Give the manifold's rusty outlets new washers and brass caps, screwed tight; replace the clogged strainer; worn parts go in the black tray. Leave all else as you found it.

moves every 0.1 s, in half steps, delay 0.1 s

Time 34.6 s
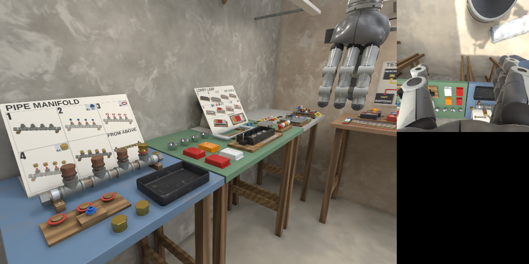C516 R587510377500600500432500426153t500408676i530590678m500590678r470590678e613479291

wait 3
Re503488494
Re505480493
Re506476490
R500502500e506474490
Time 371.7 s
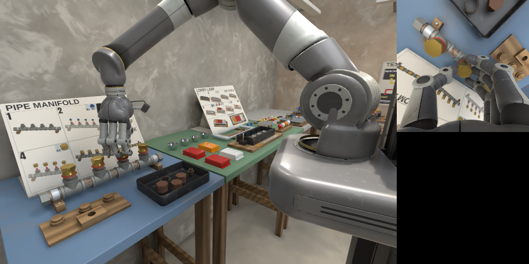C516 R434556414500600500474500404028t500477675i530514675m500528678r470515675e520439403

R497500495500594500500t500505499i500506502m500492498r500506502
R497498495500594500500t500503500i500506502m500493499r500506502e494494481
R498500497500596500500t500503499m500492498
R496500498500598500500t500512495i500498499m500488497r500498499
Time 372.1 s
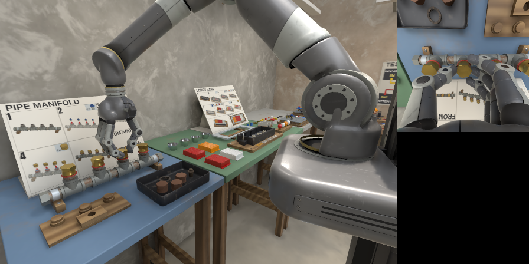C516 R434556414500600500422500438029t500475676i530519677m500527678r470520677e519438400

R497500499500604500500t500523490i500491497m500483495r500491497
R497500499501606502500t500529487i500488496m500480494r500488496
R497500499501606502500
R496500500500608500500t500528488i500494498m500478493r500494498
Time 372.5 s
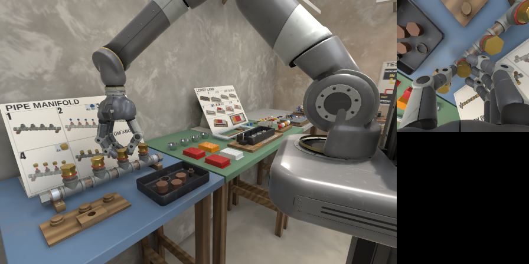C516 R434556413500600500401500510027t500476675i530513675m500527678r470515675e517437394

R494500501500608500500m500477492
R495500503500606500500
R496500505500606500500m500476492
R495500507502608499500
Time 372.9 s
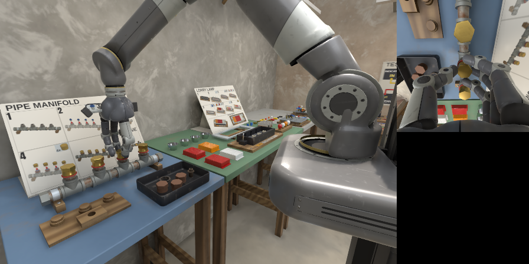C516 R434556413500600500447500585027t500478675i530508673m500528679r470509673e514435386

R497500506502608499500
R498500508500608500500e492502482
R500500509500608500500
R501500511500608500500
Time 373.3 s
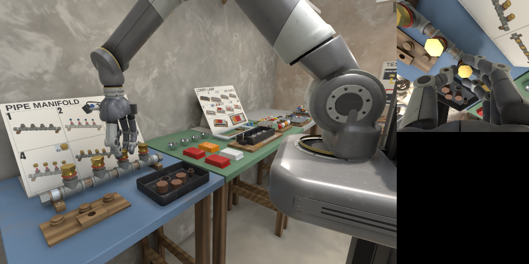C516 R434556412500600500526500597027t500478675i530508673m500528679r470509673e511436380

R503500510500598500500
R505500509500580500500
R506500506500570500500
R506500506500566500500
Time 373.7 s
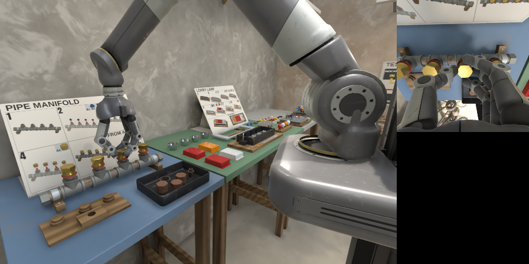C516 R433556413500600500577500564027t500478675i530508673m500528679r470509673e510436376

R507500505500566500500
R507500505500568500500
R509500504500554500500
R508500502500528500500
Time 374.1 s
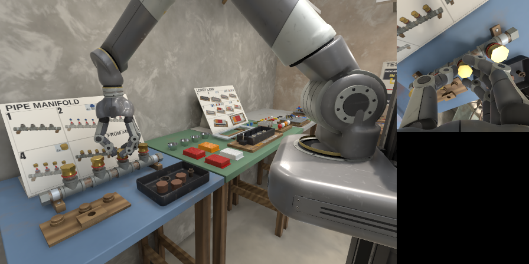C516 R433556413500600500599500515028t500478675i530508673m500529679r470509673e508437372

hold
Rt500525489m500473491
hold
Rt500513495m500486496
Rt500501500m500500501
Rt500499500i500502500m500501500r500502500
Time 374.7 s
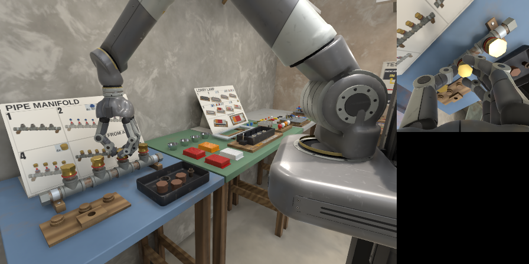C516 R433556413500600500600500509029t500478675i530508673m500530679r470509673e507437371

R507500505t500498500i500503500m500503500r500503500
Rt500498499i500505500m500504499r500505500
Rt500494499i500514502m500507499r500513502
Rt500490499i500519504r500518504
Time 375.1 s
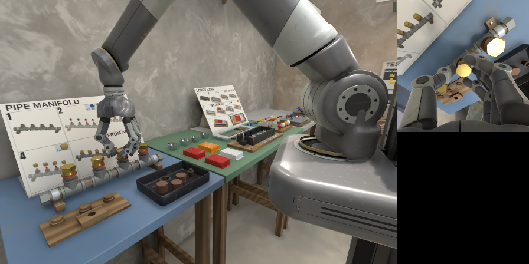C516 R433556413500600500600500508036t500473676i530510673m500532679r470511673e508437371

Rt500489499i500518504m500501499r500517504
Rt500493500i500512503m500497499r500512503
Rt500498501i500507502
R500492500r500504501
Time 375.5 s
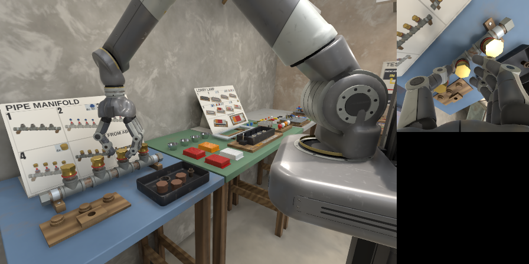C516 R434556414500600500600500507050t500463675i530529677m500536678r470530677e508437371

R500476500m500499500
R500466500t500501500
R500466500i500501500
R500476500
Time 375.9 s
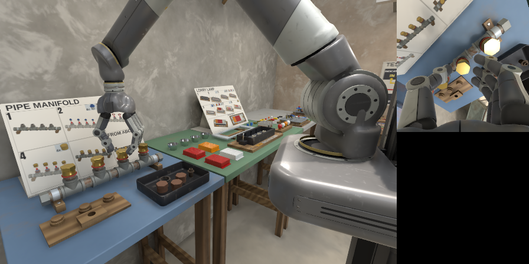C516 R434551413500600500600500507047t500464676i530533678m500534678r470533678e510435371

R500490500
hold
R501500502
hold
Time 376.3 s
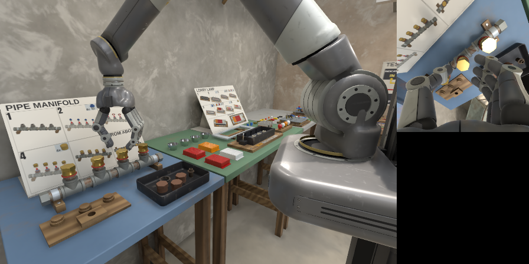C516 R434549413500600500600500507047t500464676i530533678m500534678r470533678e510435370

hold
R515490494t500496500i500505500m500504500r500505500
R533476486t500488500i500512500m500512500r500512500
R554458478r500512500
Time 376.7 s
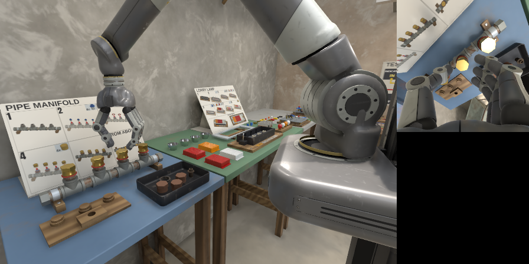C516 R435548413500600500600500507048t500463676i530534678m500534678r470534678e512434370

R568448473
R577442470t500496500
R582438467
R580442471
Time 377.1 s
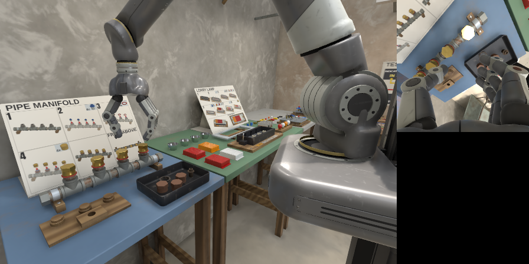C516 R451536407499600501600501508069t500453676i530545678m500545678r470545678e533421365

R572454473
R554474478
R536490486
R518500495
